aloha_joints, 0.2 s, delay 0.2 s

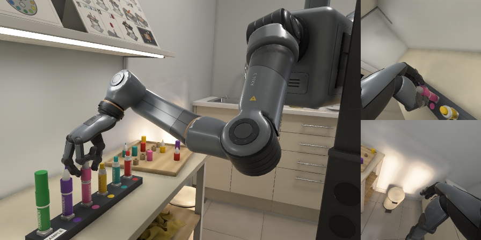R joints 48 146 -79 130 -48 22 159, 380 -424 282, 0 -1 -100, 100 -1 0, 96, tips 17 -13 122, 29 106 123, 6 107 125, -18 107 121. L joints -22 39 12 121 5 -101 86, 346 552 121, -1 0 -100, -3 -100 0, 29, tips 17 -24 123, 26 -69 124, 6 -69 125, -13 -40 67. Torso joints 685. Base. Camera -230 813 358, 69 -70 -18, -71 -71 4
[-0.375, 0.678, 0.214, 2.114, 0.084, -1.760, 1.497, 0.30, 0.017, -0.024, 0.123, 0.026, -0.069, 0.124, 0.006, -0.069, 0.125, -0.013, -0.040, 0.067, 0.833, 2.557, -1.373, 2.266, -0.845, 0.378, 2.767, 1.00, 0.017, -0.013, 0.122, 0.029, 0.106, 0.123, 0.006, 0.107, 0.125, -0.018, 0.107, 0.121, 0.685, 0.000, 0.000, 0.000]

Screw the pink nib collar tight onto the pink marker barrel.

[-0.376, 0.676, 0.213, 2.116, 0.083, -1.761, 1.498, 0.21, 0.017, -0.029, 0.123, 0.026, -0.065, 0.124, 0.006, -0.064, 0.125, -0.013, -0.040, 0.066, 0.834, 2.558, -1.375, 2.267, -0.845, 0.379, 2.766, 1.00, 0.017, -0.013, 0.122, 0.029, 0.106, 0.124, 0.006, 0.107, 0.125, -0.018, 0.107, 0.121, 0.685, 0.000, 0.000, 0.000]
